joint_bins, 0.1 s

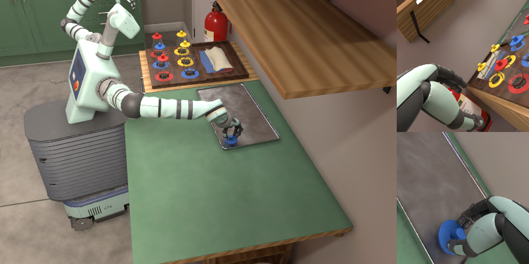R joints 75 123 -63 79 156 -62 -21, 533 -605 31, 0 0 -100, 99 17 0, 29, tips 13 20 104, 18 60 105, 4 62 105. L joints 145 143 -71 117 162 -88 9, 396 386 222, 34 -25 -91, -73 53 -42, 52, tips 13 -7 105, 18 -71 106, 4 -72 106. Torso joints 31. Base. Camera 3 -1502 943, 30 70 -65, 92 -40 0

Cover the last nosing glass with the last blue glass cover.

128 128 128 128 128 128 128 82 128 128 128 128 128 128 128 126 128 128 128 128 128 128 128 128 164 128 128 128 128 128 128 128 128 128 128 128 128 128
